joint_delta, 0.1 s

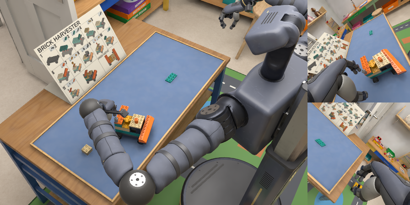R joints 97 85 -85 114 91 -64 7, 481 -361 938, -1 0 -100, 92 40 -1, 19, tips 15 30 124, 24 64 125, 6 64 125, -10 40 66, -21 39 60. L joints 53 98 -52 111 118 -59 -41, 417 405 898, 0 -1 -100, -66 75 0, 58, tips 15 -11 125, 24 -84 126, 7 -84 125, -10 -40 66, -22 -39 59. Torso joints 566. Base. Camera -243 756 1859, 49 -43 -76, -66 -75 0

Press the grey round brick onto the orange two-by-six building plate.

R499500500500499501500499t500500500i500500500m500499500r500500500l501500499 L538601421510532548496512t500507500i500495500m500494500r500500500l501501500 B500500500
